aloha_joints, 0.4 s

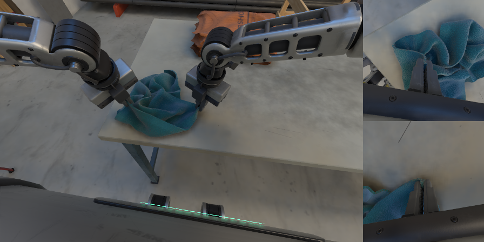R joints 96 15 -112 96 -88 64 -70, 423 -3 847, 5 8 -100, -50 -86 -10, 4. L joints 103 60 -113 134 -110 73 -53, 372 213 893, 27 1 -96, 75 -63 21, 3. Torso joints 378. Base. Head 9 57. Camera 109 10 1237, 53 8 -84, 15 -99 0
[1.791, 1.054, -1.972, 2.332, -1.916, 1.281, -0.917, 0.03, 1.673, 0.262, -1.949, 1.673, -1.544, 1.125, -1.215, 0.04, 0.378, 0.000, 0.000, 0.000, 0.151, 1.000]

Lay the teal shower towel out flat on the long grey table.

[1.885, 1.062, -1.868, 2.274, -1.691, 1.377, -0.893, 0.00, 1.793, 0.338, -1.883, 1.759, -1.457, 1.224, -0.995, 0.01, 0.378, 0.000, 0.000, 0.000, 0.150, 0.999]
